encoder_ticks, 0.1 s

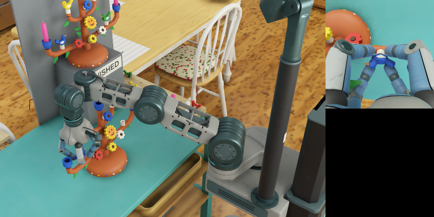R joints -78 52 59 29 -67 95 43, 513 414 974, 4 -6 -100, 65 76 -2, 32, tips 0 -26 157, 26 0 157, 0 25 157, -26 0 157. Torso joints 574. Base. Camera -417 1143 2072, 49 -62 -62, -79 -61 -1
1165,2645,2720,2375,1285,3123,2537,32,0,-26,157,26,0,157,0,25,157,-26,0,157,574,0,0,2048

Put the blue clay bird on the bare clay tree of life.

1163,2647,2721,2374,1283,3122,2538,42,0,-31,157,30,0,157,0,31,157,-31,0,157,574,0,0,2048
